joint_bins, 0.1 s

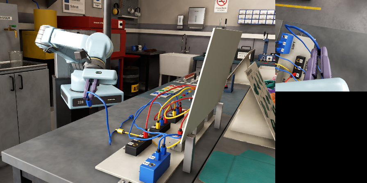R joints 41 69 79 73 94 -80 95, 788 -164 194, 59 -38 -71, -54 -84 0, 7. Torso joints 550. Camera 1506 -349 393, -87 43 -24, 43 90 4

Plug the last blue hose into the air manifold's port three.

125 130 128 128 111 133 131 0 128
